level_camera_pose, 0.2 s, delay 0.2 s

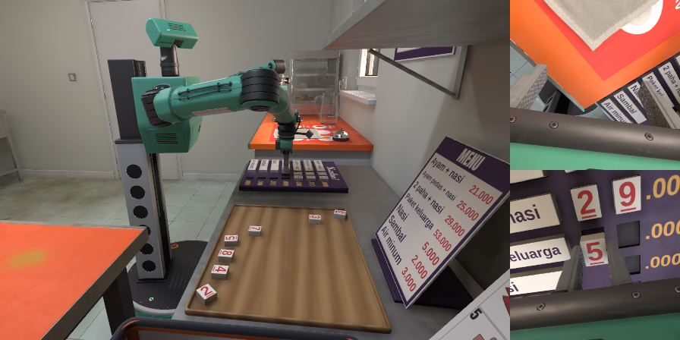R 123 364 1119, 0 100 0, -10 0 -99, 27. L 109 170 1491, 0 100 -1, 58 0 -81, 110. Base. Camera 424, -1 32 95, 100 2 0
R531591530500600500490500401027 L527543623500600499558500419110 B500500500

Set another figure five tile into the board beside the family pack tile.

R531594530500600500490500401000
